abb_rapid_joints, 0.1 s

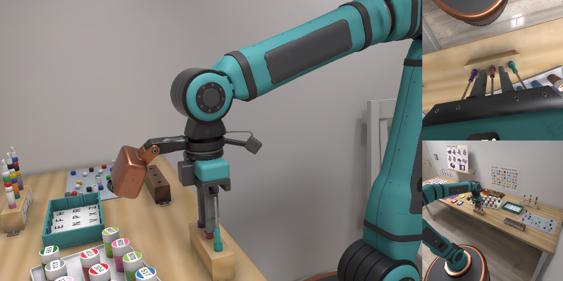R joints 16 -17 124 0 73 3, 450 -113 79, 0 0 -100, 32 95 0, 27. Base. Camera 796 363 379, -58 -77 -25, -79 62 -6
MoveAbsJ [16.3,-17.3,124.4,0.1,72.7,2.6], vmax, fine, tool0;
g_MoveTo 26.9;
Set_base [0.0,0.0,0.0];

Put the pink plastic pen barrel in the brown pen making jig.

MoveAbsJ [16.2,-17.3,124.4,0.0,72.7,2.6], vmax, fine, tool0;
g_MoveTo 0.0;
Set_base [0.1,0.0,0.0];
